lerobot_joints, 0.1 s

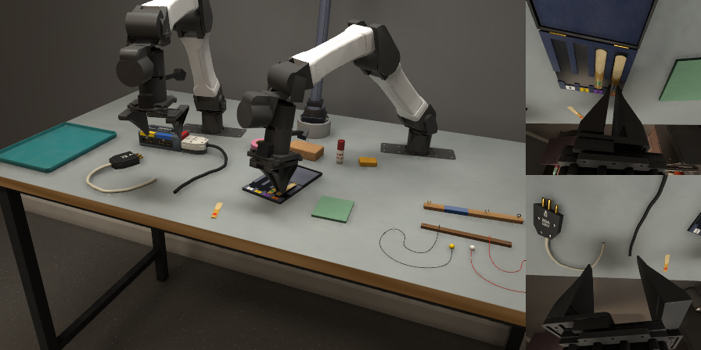R joints 1 24 74 81 90 -4, 398 -299 977, 2 0 -100, -8 100 0, 75. L joints 42 46 60 62 94 17, 410 -15 875, 20 -8 -98, 42 91 1, 11. Camera 1347 162 1391, -87 -20 -45, -23 97 1
{"right_j1.pos": 0.8, "right_j2.pos": 23.7, "right_j3.pos": 74.3, "right_j4.pos": 80.8, "right_j5.pos": 90.1, "right_j6.pos": -4.0, "right_grip.pos": 100, "left_j1.pos": 42.0, "left_j2.pos": 46.5, "left_j3.pos": 60.3, "left_j4.pos": 61.8, "left_j5.pos": 94.2, "left_j6.pos": 16.9, "left_grip.pos": 14}

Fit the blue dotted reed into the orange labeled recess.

{"right_j1.pos": 0.8, "right_j2.pos": 23.7, "right_j3.pos": 74.3, "right_j4.pos": 80.8, "right_j5.pos": 90.1, "right_j6.pos": -4.0, "right_grip.pos": 100, "left_j1.pos": 42.0, "left_j2.pos": 46.3, "left_j3.pos": 61.1, "left_j4.pos": 60.2, "left_j5.pos": 94.2, "left_j6.pos": 17.3, "left_grip.pos": 9}
